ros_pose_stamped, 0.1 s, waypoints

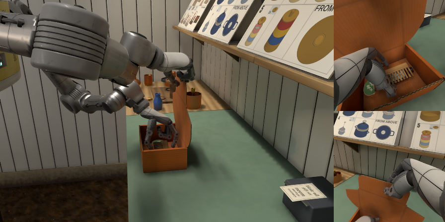R 662 19 1074, 24 52 -82, 95 5 31, 7, tips 16 34 134, 17 67 135, 7 47 80, -11 44 71. L 593 28 834, 2 -34 -94, -100 -5 0, 42, tips 12 -11 130, 16 -90 130, 7 -48 71, -11 -46 64. Base. Camera 532 -886 1304, 8 94 -35, 100 -9 -1
right_pose: {position: {x: 0.6620, y: 0.0192, z: 1.0744}, orientation: {x: -0.626, y: -0.720, z: -0.289, w: 0.082}}
right_gripper: {position: 0.0070}
right_thumb: {thumb_x: 0.0158, thumb_y: 0.0339, thumb_z: 0.1340}
right_index: {index_x: 0.0166, index_y: 0.0669, index_z: 0.1352}
right_middle: {middle_x: 0.0070, middle_y: 0.0474, middle_z: 0.0804}
right_ring: {ring_x: -0.0108, ring_y: 0.0436, ring_z: 0.0714}
left_pose: {position: {x: 0.5928, y: 0.0276, z: 0.8340}, orientation: {x: 0.712, y: -0.680, z: 0.125, w: 0.118}}
left_gripper: {position: 0.0421}
left_thumb: {thumb_x: 0.0124, thumb_y: -0.0107, thumb_z: 0.1304}
left_index: {index_x: 0.0159, index_y: -0.0905, index_z: 0.1300}
left_middle: {middle_x: 0.0068, middle_y: -0.0476, middle_z: 0.0712}
left_ring: {ring_x: -0.0109, ring_y: -0.0456, ring_z: 0.0638}
base: {forward: 0.0000, left: 0.0000, turn_left: 0.000}

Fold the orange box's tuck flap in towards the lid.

right_pose: {position: {x: 0.6622, y: 0.0188, z: 1.0730}, orientation: {x: -0.626, y: -0.720, z: -0.288, w: 0.082}}
right_gripper: {position: 0.0026}
right_thumb: {thumb_x: 0.0156, thumb_y: 0.0362, thumb_z: 0.1340}
right_index: {index_x: 0.0166, index_y: 0.0629, index_z: 0.1352}
right_middle: {middle_x: 0.0070, middle_y: 0.0470, middle_z: 0.0789}
right_ring: {ring_x: -0.0108, ring_y: 0.0436, ring_z: 0.0710}
left_pose: {position: {x: 0.5927, y: 0.0275, z: 0.8561}, orientation: {x: 0.710, y: -0.682, z: 0.127, w: 0.117}}
left_gripper: {position: 0.0395}
left_thumb: {thumb_x: 0.0124, thumb_y: -0.0127, thumb_z: 0.1284}
left_index: {index_x: 0.0159, index_y: -0.0865, index_z: 0.1280}
left_middle: {middle_x: 0.0068, middle_y: -0.0466, middle_z: 0.0802}
left_ring: {ring_x: -0.0109, ring_y: -0.0436, ring_z: 0.0718}
base: {forward: -0.0002, left: -0.0001, turn_left: 0.000}
